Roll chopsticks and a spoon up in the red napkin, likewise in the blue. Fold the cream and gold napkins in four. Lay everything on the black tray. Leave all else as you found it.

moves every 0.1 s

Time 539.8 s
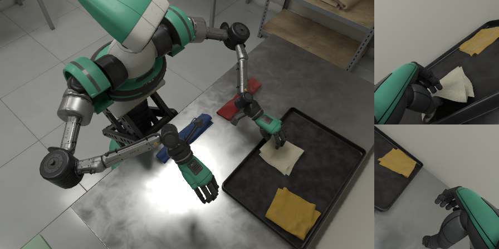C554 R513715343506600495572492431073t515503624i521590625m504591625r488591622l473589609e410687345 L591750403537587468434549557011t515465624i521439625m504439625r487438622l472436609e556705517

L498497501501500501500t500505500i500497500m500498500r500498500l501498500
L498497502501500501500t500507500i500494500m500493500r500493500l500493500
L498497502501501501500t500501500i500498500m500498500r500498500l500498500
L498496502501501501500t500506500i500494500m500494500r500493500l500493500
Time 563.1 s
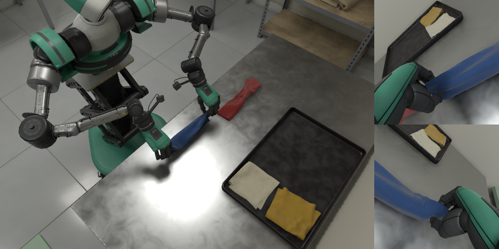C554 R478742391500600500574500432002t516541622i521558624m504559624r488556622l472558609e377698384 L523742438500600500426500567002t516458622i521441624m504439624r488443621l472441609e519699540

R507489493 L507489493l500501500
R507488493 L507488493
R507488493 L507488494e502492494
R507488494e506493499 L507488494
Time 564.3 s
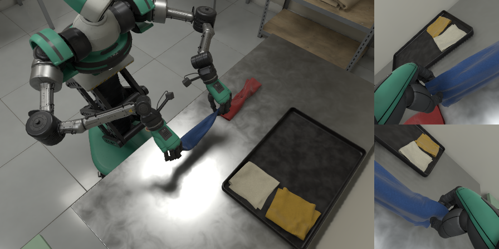C554 R488727382500600500574500432002t516541622i521558624m504559624r488556622l472558609e386692384 L533728429500600500426500567002t516458622i521442624m504439624r488444621l472442609e520693531

R507489494 L507489494
R504493497 L504493496
R501497499 Lt500496499
hold
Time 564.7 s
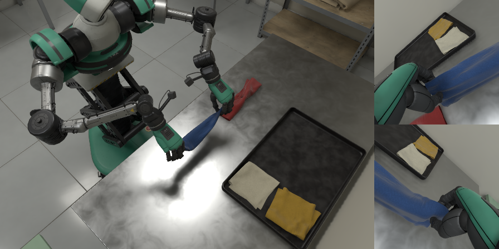C554 R490725381500600500574500432002t516541622i521558624m504559624r488556622l472558609e388691384 L534725428500600500426500567002t516458622i521442624m504440624r488444621l472442609e520692529

hold
Lr500501500
Ll500501500
Li500504499
hold
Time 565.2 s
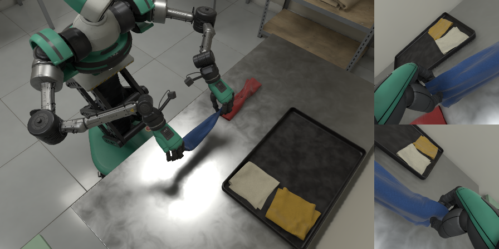C554 R489725381500600500574500432002t516541622i521558624m504559624r488556622l472558609e387691384 L534725428500600500426500567002t516457622i521442624m504440625r488444621l472442609e520692529

Lm500501500
hold
hold
Lt500496499 B501501500
L500499501500501500500
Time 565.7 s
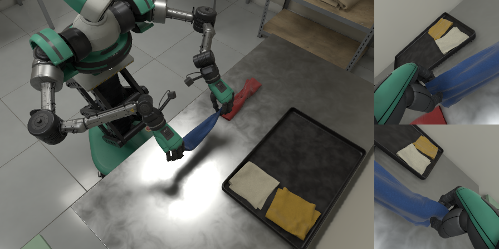C554 R490725381500600500574500432002t516541622i521558624m504559624r488556622l472558609e388691384 L534725428500600500426500567001t516458622i521442625m504440625r488444621l472443609e520692529

Li499505499 B501502500
Lt500495499m500502500r500501500 B501502500
Lt500495498m500502499l500501500 B502502500
Lt500494498i500506498m500502499r500501500 B502502500
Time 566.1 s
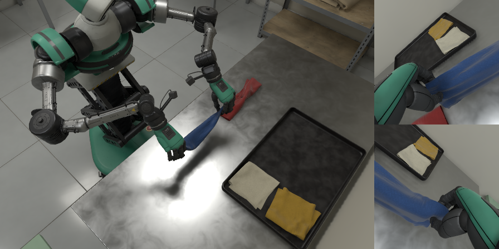C554 R491725381500600500574500432002t516541622i521558624m504559624r488556622l472558609e389691384 L535725428500600500427500568001t516457623i520442625m504441625r488445621l472443609e521692529

Lm500502499r500501500l500502500 B502502500
L500500500l500501500 B502503500
B503503500
B503503500
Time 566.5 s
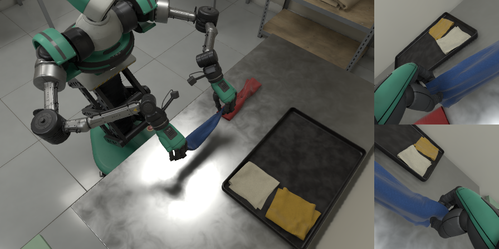C554 R492725381500600500574500432002t516541622i521558624m504559624r488556622l472558609e390691384 L537725428500600500427500568001t516458623i521442625m504441624r488446621l472444609e523692529

B503503500
B503504500
B503504500
B503504500
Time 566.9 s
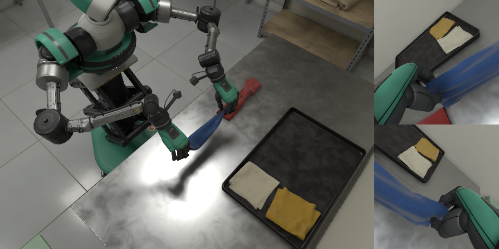C554 R494725381500600500574500432002t516541622i521558624m504559624r488556622l472558609e392691385 L539725429500600500427500568001t516458623i521442625m504441624r488446621l472444609e525692530

B504504500
B504504500
B503504500
B503504500
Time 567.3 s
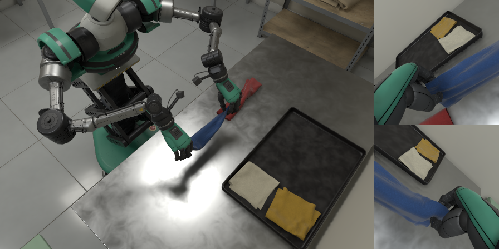C554 R497725381500600500574500432002t516541622i521558624m504559624r488556622l472558609e394691385 L541726429500600500427500568001t516458623i521442625m504441624r488446621l472444609e527692530

B504504500
B504504500
B503504500
B503504500
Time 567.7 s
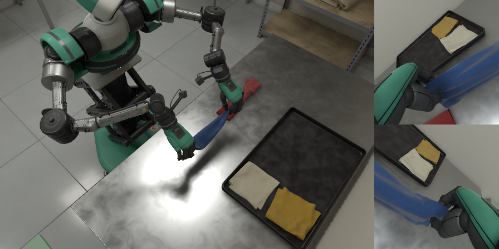C554 R499725382500600500574500432002t516541622i521558624m504559624r488556622l472558609e397691385 L544726429500600500427500568001t516458623i521442625m504441624r488446621l472444609e529692530

B503504500
B503504500
B503504500
B504504500
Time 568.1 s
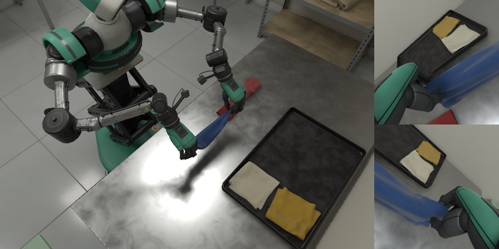C554 R501725382500600500574500432002t516541622i521558624m504559624r488556622l472558609e399691385 L546725430500600500427500568001t516458623i521442625m504441624r488446621l472444609e531692531

B503503500
B503503500
B502503500
B502503500
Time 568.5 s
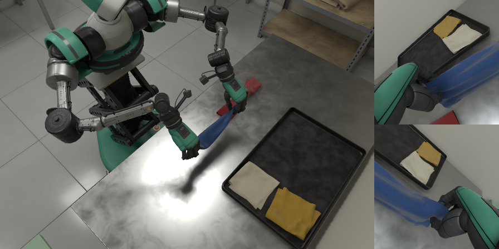C554 R503725382500600500574500432002t516541622i521558624m504559624r488556622l472558609e401691386 L548725430500600500427500568001t516458623i521442625m504441624r488446621l472444609e533692531

B502502500
B502502500
B502502500
hold
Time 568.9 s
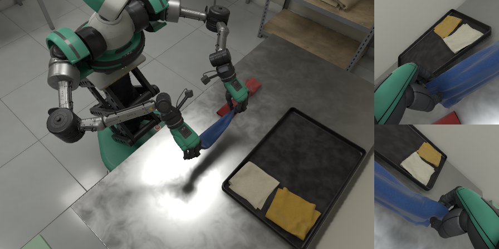C554 R504725382500600500574500432002t516541622i521558624m504559624r488556622l472558609e402691386 L549725430500600500427500568001t516458623i521442625m504441624r488446621l472444609e534692531

B501501500
hold
hold
B500501500
hold
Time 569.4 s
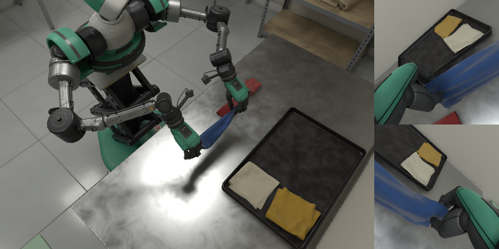C554 R504725382500600500574500432002t516541622i521558624m504559624r488556622l472558609e403691386 L549725430500600500427500568001t516458623i521442625m504441624r488446621l472444609e535692531

hold
B501500500
B501501500
B501501500
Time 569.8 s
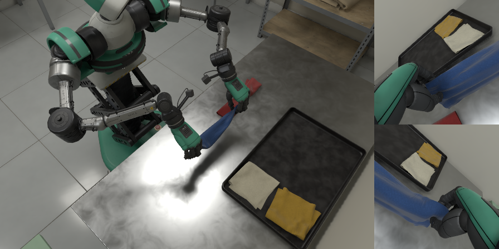C554 R505725382500600500574500432002t516541622i521558624m504559624r488556622l472558609e403691386 L549725430500600500427500568001t516458623i521442625m504441624r488446621l472444609e535692531

B502502500
hold
B502502500
B502502500
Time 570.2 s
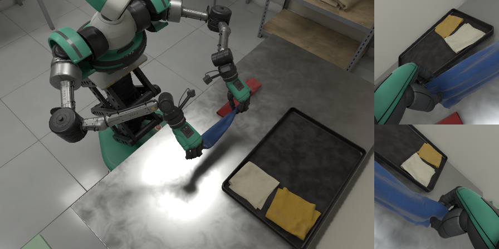C554 R506725383500600500574500432002t516541622i521558624m504559624r488556622l472558609e404691386 L551725430500600500427500568001t516458623i521442625m504441624r488446621l472444609e536692531

B502503500
B502503500
B503503500
B503503500
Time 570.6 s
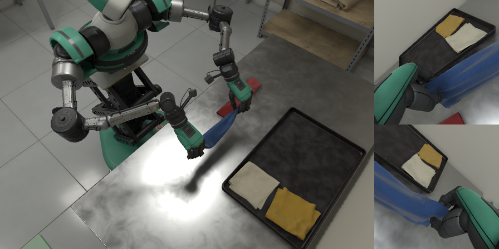C554 R507725383500600500574500432002t516541622i521558624m504559624r488556622l472558609e405691386 L552725430500600500427500568001t516458623i521442625m504441624r488446621l472444609e538692531

B503504500
B503504500
B503504500
B503504500
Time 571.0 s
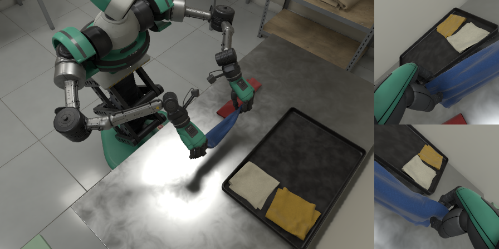C554 R510725383500600500574500432002t516541622i521558624m504559624r488556622l472558609e408691387 L554725431500600500427500568001t516458623i521442625m504441624r488446621l472444609e540692532

B504504500
B504504500
B504504500
B503504500
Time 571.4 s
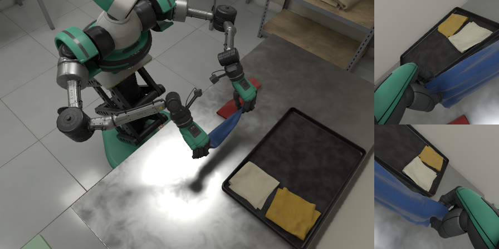C554 R512725383500600500574500432002t516541622i521558624m504559624r488556622l472558609e410691387 L557725431500600500427500568001t516458623i521442625m504441624r488446621l472444609e542692532

B503504500
B504504500
B504504500
B503504500
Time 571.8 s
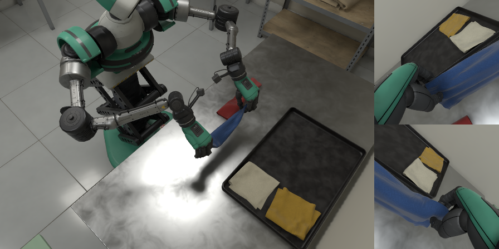C554 R514725384500600500574500432002t516541622i521558624m504559624r488556622l472558609e412691387 L559725431500600500427500568001t516458623i521442625m504441624r488446621l472444609e545692532

B503504500
B503504500
B503504500
B503504500
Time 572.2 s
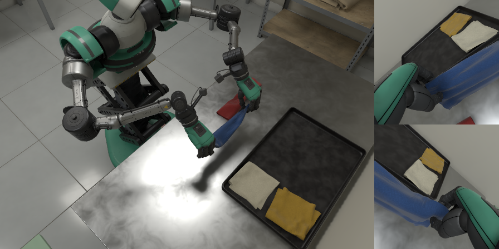C554 R516725384500600500574500432002t516541622i521558624m504559624r488556622l472558609e414691387 L561725431500600500427500568001t516458623i521442625m504441624r488446621l472444609e547692532

B503503500
B503503500
B503503500
hold
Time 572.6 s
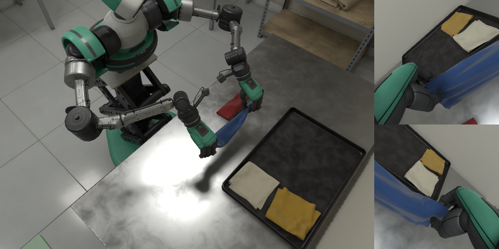C554 R518725384500600500574500432002t516541622i521558624m504559624r488556622l472558609e416691387 L563725431500600500427500568001t516458623i521442625m504441624r488446621l472444609e549692533

B502502500
L499499500
B502502500
hold
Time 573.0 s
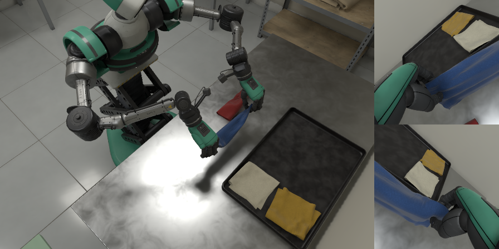C554 R519725384500600500574500432002t516541622i521558624m504559624r488556622l472558609e417691388 L564725432500600500427500568001t516458623i521442625m504441624r488446621l472444609e550692533

B501502500
hold
hold
hold
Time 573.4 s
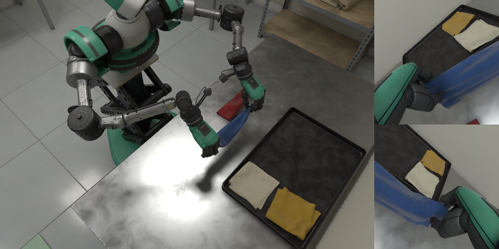C554 R520725384500600500574500432002t516541622i521558624m504559624r488556622l472558609e418691388 L565725432500600500427500568001t516458623i521442625m504441624r488446621l472444609e550692533

hold
hold
B501501500
hold
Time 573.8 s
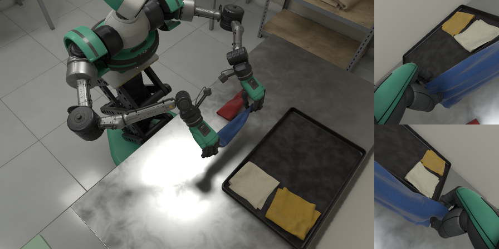C554 R520725384500600500574500432002t516541622i521558624m504559624r488556622l472558609e418691388 L565725432500600500427500568001t516458623i521442625m504441624r488446621l472444609e550692533

B502502500
hold
B502502500
B502502500
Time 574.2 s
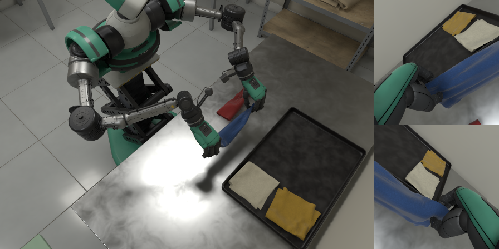C554 R521725384500600500574500432002t516541622i521558624m504559624r488556622l472558609e419691388 L566725432500600500427500568001t516458623i521442625m504441624r488446621l472444609e551692533

B502503499
B502503500
B502503500
B503503500
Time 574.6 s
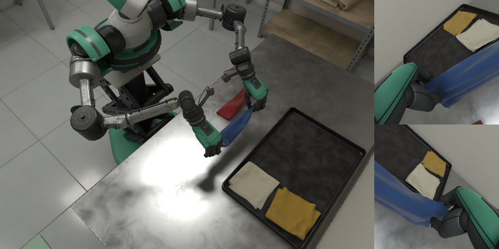C554 R523725385500600500574500432002t516541622i521558624m504559624r488556622l472558609e420691388 L567725432500600500427500568001t516458623i521442625m504441624r488446621l472444609e553692533

B503503500
B503503500
B503504500
B503504500
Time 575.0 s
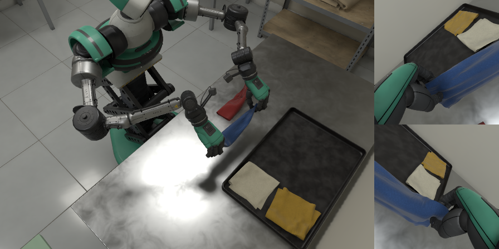C554 R524725385500600500574500432002t516541622i521558624m504559624r488556622l472558609e422691388 L569725432500600500427500568001t516458623i521442625m504441624r488446621l472444609e555692533

B503504500
B504504500
B504504500
B504504500
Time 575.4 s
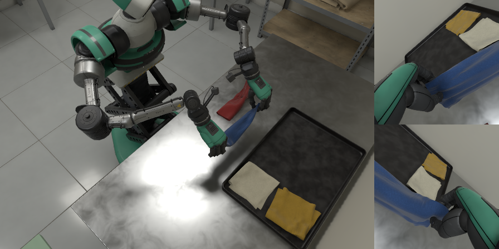C554 R527725385500600500574500432002t516541622i521558624m504559624r488556622l472558609e425691389 L571725432500600500427500568001t516458623i521442625m504441624r488446621l472444609e557692533

B503504500
B503504500
B503504500
B504504500
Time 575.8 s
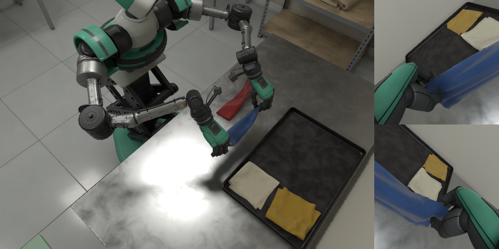C554 R529725385500600500574500432002t516541622i521558624m504559624r488556622l472558609e427691389 L574725433500600500427500568001t516458623i521442625m504441624r488446621l472444609e559692534

B504504500
B504504500
B503504500
B503504500
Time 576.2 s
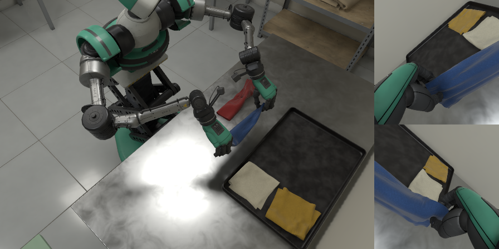C554 R531725385500600500574500432002t516541622i521558624m504559624r488556622l472558609e429691389 L576725433500600500427500568001t516458623i521442625m504441624r488446621l472444609e562692534

B503504500
B503503500
B502503500
B502503500
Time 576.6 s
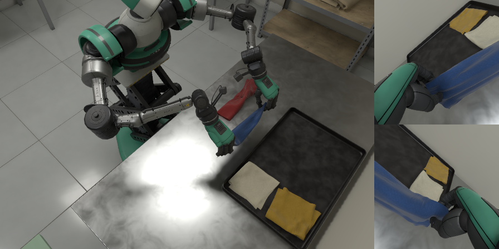C554 R533725386500600500574500432002t516541622i521558624m504559624r488556622l472558609e431691389 L578725433500600500427500568001t516458623i521442625m504441624r488446621l472444609e564692534

B502503500
B502502500
B502502500
hold
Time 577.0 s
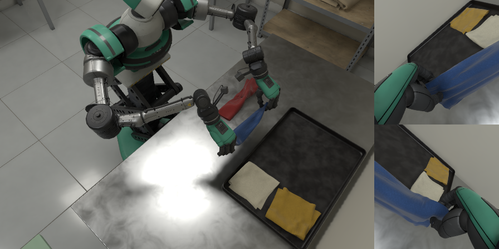C554 R535725386500600500574500432002t516541622i521558624m504559624r488556622l472558609e433691390 L579725433500600500427500568001t516458623i521442625m504441624r488446621l472444609e565692534

B502502500
hold
hold
hold
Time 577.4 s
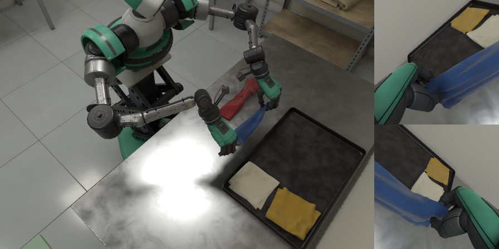C554 R535725386500600500574500432002t516541622i521558624m504559624r488556622l472558609e433691390 L580725433500600500427500568001t516458623i521442625m504441624r488446621l472444609e566692534

hold
hold
B501501500
hold
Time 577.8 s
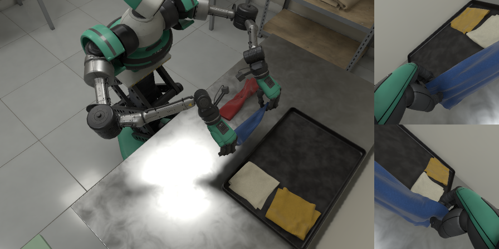C554 R535725386500600500574500432002t516541622i521558624m504559624r488556622l472558609e433691390 L580725433500600500427500568001t516458623i521442625m504441624r488446621l472444609e566692534

hold
B501501500
B501502500
B502502500
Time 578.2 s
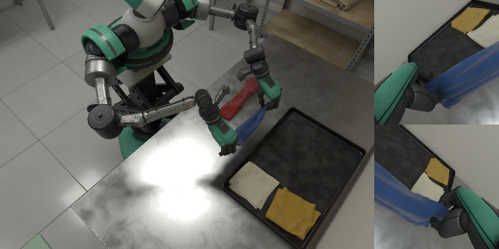C554 R536725386500600500574500432002t516541622i521558624m504559624r488556622l472558609e434691390 L581725433500600500427500568001t516458623i521442625m504441624r488446621l472444609e567692535

B502502500
B502503500
B502503500
B502503500
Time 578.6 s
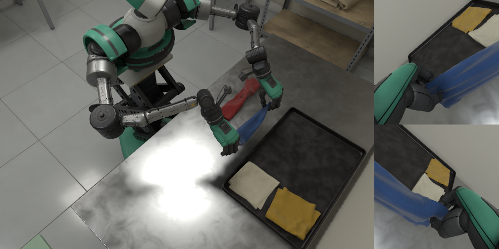C554 R537725386500600500574500432002t516541622i521558624m504559624r488556622l472558609e435691390 L582725434500600500427500568001t516458623i521442625m504441624r488446621l472444609e568692535

B503503500
B503503500
B503503500
B503503500
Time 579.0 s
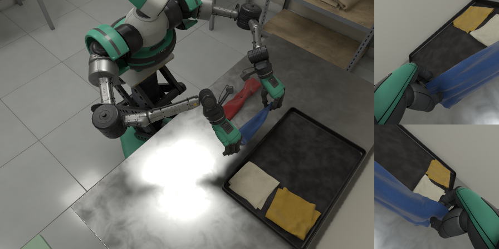C554 R539725387500600500574500432002t516541622i521558624m504559624r488556622l472558609e437691390 L584725434500600500427500568001t516458623i521442625m504441624r488446621l472444609e570692535

B503504500
B503504500
B503504500
B504504500
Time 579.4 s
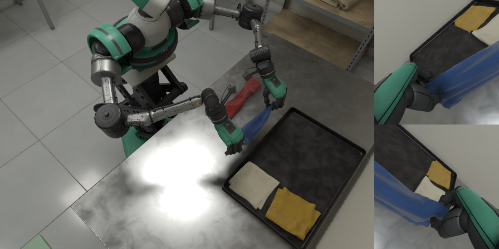C554 R541725387500600500574500432002t516541622i521558624m504559624r488556622l472558609e439691390 L586725434500600500427500568001t516458623i521442625m504441624r488446621l472444609e572692535

B504504500
B504504500
B503504500
B503504500
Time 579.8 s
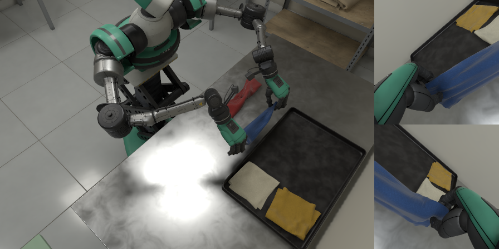C554 R544725387500600500574500432002t516541622i521558624m504559624r488556622l472558609e442691391 L588725434500600500427500568001t516458623i521442625m504441624r488446621l472444609e574692535

B503504500
B504504500
B504504500
B503504500
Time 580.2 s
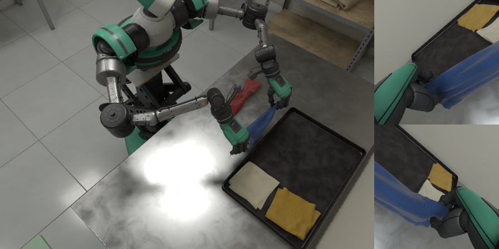C554 R546725387500600500574500432002t516541622i521558624m504559624r488556622l472558609e444691391 L591725435500600500427500568001t516458623i521442625m504441624r488446621l472444609e577692536

B503504500
B503504500
B503504500
B503503500
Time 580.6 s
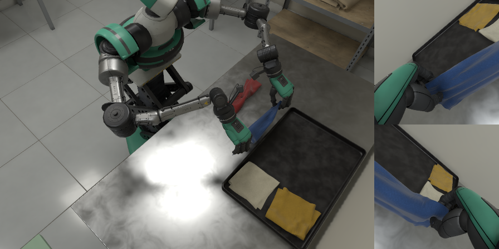C554 R548725388500600500574500432002t516541622i521558624m504559624r488556622l472558609e446691391 L593725435500600500427500568001t516458623i521442625m504441624r488446621l472444609e579692536

B503503500
B502503500
B502503500
hold
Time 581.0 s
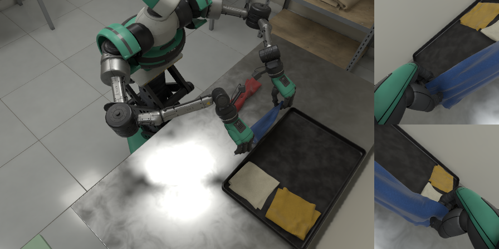C554 R550725388500600500574500432002t516541622i521558624m504559624r488556622l472558609e448691391 L594725435500600500427500568001t516458623i521442625m504441624r488446621l472444609e580692536

B502502500
hold
B502501499
B501501500
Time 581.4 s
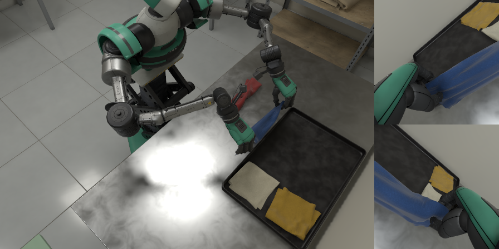C554 R551725388500600500574500432002t516541622i521558624m504559624r488556622l472558609e449691391 L595725435500600500427500568001t516458623i521442625m504441624r488446621l472444609e581692536

hold
hold
hold
hold
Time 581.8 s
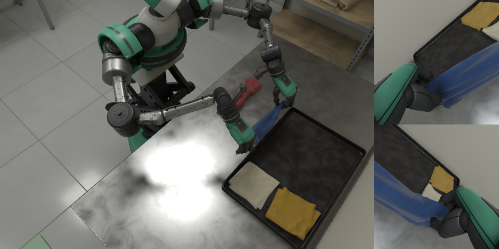C554 R551725388500600500574500432002t516541622i521558624m504559624r488556622l472558609e449691391 L596725435500600500427500568001t516458623i521442625m504441624r488446621l472444609e581692536

B501501500
hold
B501501500
B501501500
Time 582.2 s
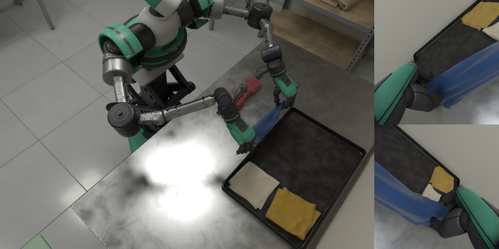C554 R551725388500600500574500432002t516541622i521558624m504559624r488556622l472558609e449691391 L596725435500600500427500568001t516458623i521442625m504441624r488446621l472444609e582692536

B502502500
B502502500
B502502500
B502503500
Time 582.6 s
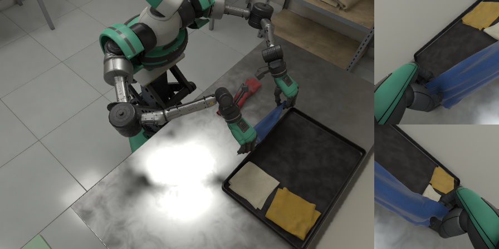C554 R553725388500600500574500432002t516541622i521558624m504559624r488556622l472558609e450691392 L597725435500600500427500568001t516458623i521442625m504441624r488446621l472444609e583692536

B502503500
B502503500
B503503500
B503503500
